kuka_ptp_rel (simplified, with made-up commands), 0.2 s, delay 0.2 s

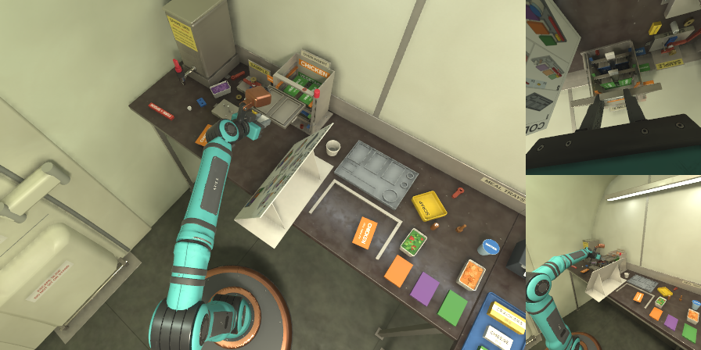R joints -21 -12 107 -45 40 56, 692 131 1103, 83 -17 -53, 20 98 0, 35. Base. Camera 76 -260 2041, 39 27 -88, 46 -88 -6

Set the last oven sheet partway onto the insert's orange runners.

PTP_REL {A1 1.03, A2 1.63, A3 -0.62, A4 -0.19, A5 -1.44, A6 0.06}
GRIP(0.5)
